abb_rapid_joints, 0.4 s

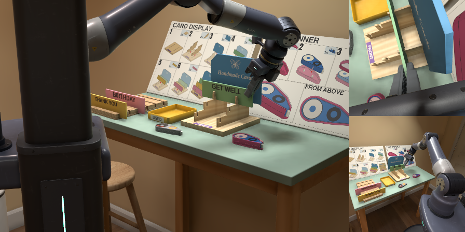R joints 79 68 39 27 87 60, 268 -562 113, 41 30 -86, 58 -81 0, 4. Torso joints 541. Base. Camera -1267 -36 514, 94 -18 -28, -19 -98 -1
MoveAbsJ [79.4,68.4,39.4,27.2,86.7,59.7], vmax, fine, tool0;
g_MoveTo 4.1;
Set_torso [540.9];
Set_base [0.0,0.0,0.0];

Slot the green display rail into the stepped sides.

MoveAbsJ [79.3,68.4,39.6,26.8,86.4,59.9], vmax, fine, tool0;
g_MoveTo 22.1;
Set_base [0.2,0.1,0.0];
